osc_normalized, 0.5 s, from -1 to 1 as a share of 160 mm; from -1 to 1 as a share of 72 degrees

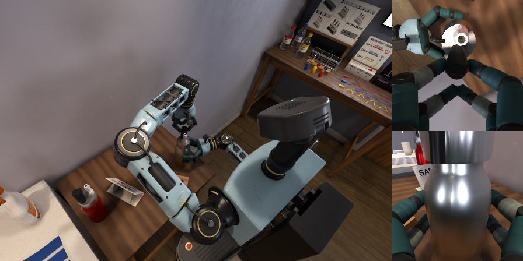R 415 22 93, 37 93 -8, 93 -37 0, 66, tips 18 -41 131, 19 42 131, -19 42 131, -19 -42 131. L 446 8 245, -1 0 -100, 41 91 -1, 20, tips 18 17 131, 19 -19 132, -19 -5 127, -19 6 127. Base. Camera 1 401 951, 43 -46 -77, -63 -77 11

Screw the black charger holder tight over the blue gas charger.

[0.000, 0.000, 0.000, 0.000, 0.000, 0.000, 0.09, 0.000, 0.000, 0.000, 0.000, 0.000, 0.000, 0.000, 0.000, 0.000, 0.000, 0.000, 0.000, -0.067, -0.046, -0.001, -0.002, -0.002, -0.577, 0.91, 0.000, 0.000, 0.000, 0.000, 0.000, 0.000, 0.000, 0.000, 0.000, 0.000, 0.000, 0.000, 0.000, 0.000, 0.000]
